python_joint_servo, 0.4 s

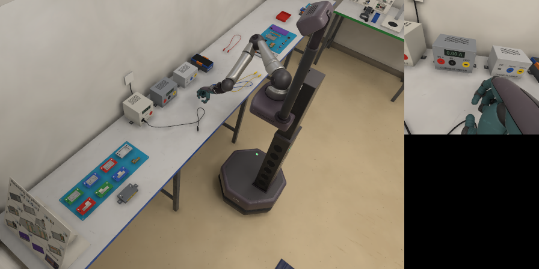R joints 37 90 63 125 26 -67 -43, 472 182 104, 13 42 -90, 95 -30 0, 9, tips 17 29 106, 18 64 107, 6 43 74, -10 40 66, -21 39 59. Torso joints 839. Base. Camera -286 1406 1612, 31 -53 -79, -81 -59 8
arm.servo_j([0.637, 1.569, 1.099, 2.186, 0.448, -1.175, -0.745])
arm.gripper.move(0.009)
arm.move_thumb(0.017, 0.029, 0.106)
arm.move_index(0.018, 0.064, 0.107)
arm.move_middle(0.006, 0.043, 0.074)
arm.move_ring(-0.010, 0.040, 0.066)
arm.move_little(-0.021, 0.039, 0.059)
torso.move(0.839)
base.move(0.000, 0.000, 0.000)

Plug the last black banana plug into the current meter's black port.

arm.servo_j([0.621, 1.542, 1.043, 2.148, 0.396, -0.871, -0.918])
arm.gripper.move(0.010)
arm.move_middle(0.006, 0.044, 0.074)
torso.move(0.838)
